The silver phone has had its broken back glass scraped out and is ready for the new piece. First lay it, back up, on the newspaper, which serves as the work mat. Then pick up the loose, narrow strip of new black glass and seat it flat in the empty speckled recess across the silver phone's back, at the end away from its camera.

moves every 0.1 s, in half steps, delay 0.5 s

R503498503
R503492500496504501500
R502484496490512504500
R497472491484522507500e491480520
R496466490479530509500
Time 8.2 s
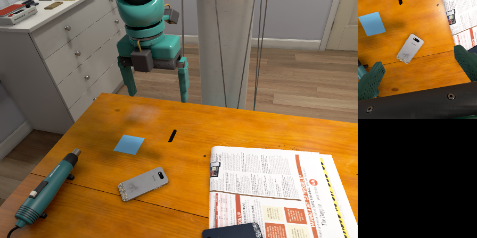C541 R480581362500600500595500469110e476497414

R495460486473538515500e498510541
R493452484471542519500
R496448484470546521478e520518536
R490446484471546525500
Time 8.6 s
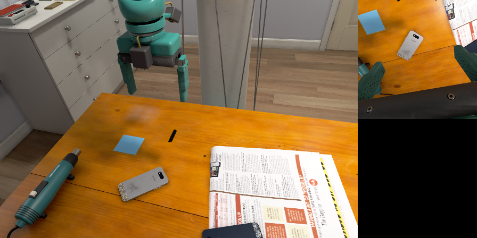C541 R480578361498600495593500463110e476493415

R495450486474544525500
R492452488480540525500
R493458493483536522500
R496464496487530521500e544520491
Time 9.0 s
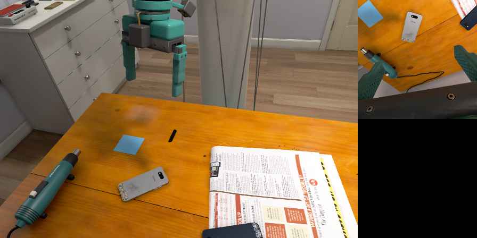C541 R478570358483596479579501439100e476491422

R497470497490524518500
R494480500494518514500
R499486499497510508500
R501494501498506504500
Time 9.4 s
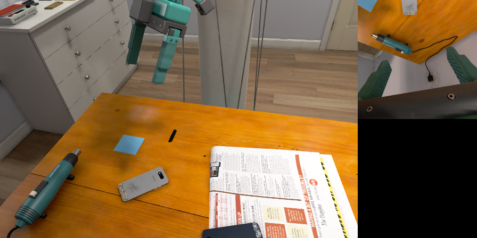C541 R476560355459587472556500417088e486489424

hold
hold
hold
hold
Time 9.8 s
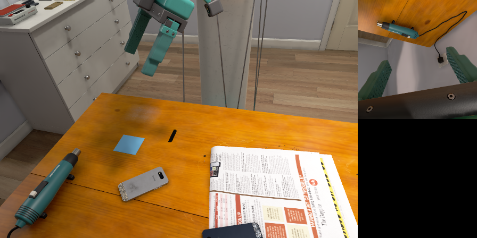C541 R474554354445579474543500409088e494490423

R504496504
hold
hold
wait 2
R503502503
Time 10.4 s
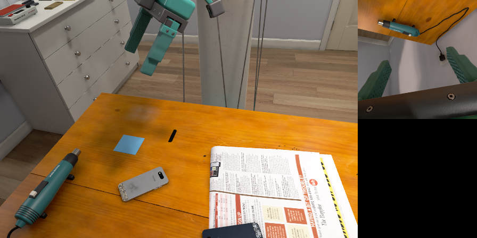C541 R475554354444579475541500409088e496491422

R503510503
R501520501e500520497
R501528501e501530499
R503534503e501540499
R503540503e501548499
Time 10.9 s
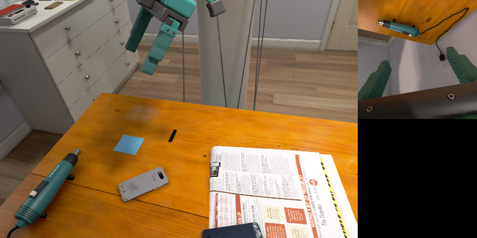C541 R475554354444579475541500409088e496490422

R501548501e501548499
R501552501e500550497
R501548501e501550499
R503546503e501548499
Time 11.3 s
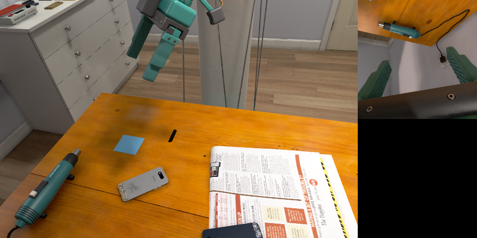C541 R475557354444579475541500409088e496494422

R503546503e501548499
R501544501e501548499
R501542501e499546499
R501540501e499542499
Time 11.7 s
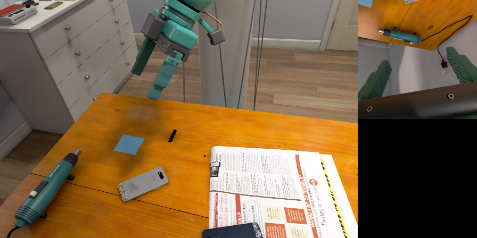C541 R475568354444579475541500409088e496504422

R501538501e501540499
R501540501e503544497
R503544503e501546499
R503544503e501548499
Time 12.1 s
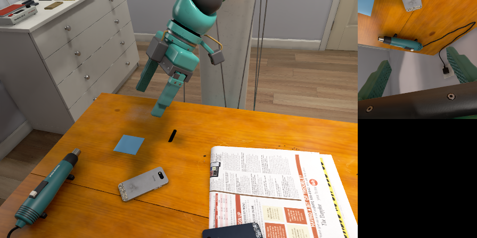C541 R475579354444579475541500409088e496514422

R501544501e501548499
R501544501e499548499
R501534501e501538499
R501534501e499536499
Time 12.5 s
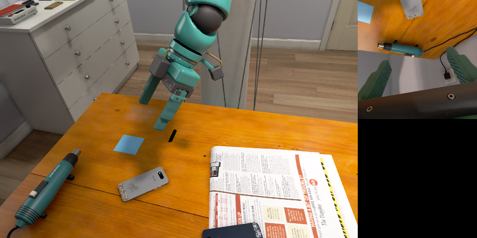C541 R475588354444579475541500409088e496523422

R501536501e501540499
R501542501e501544499
R501546501e501548499
R501546501e501548499
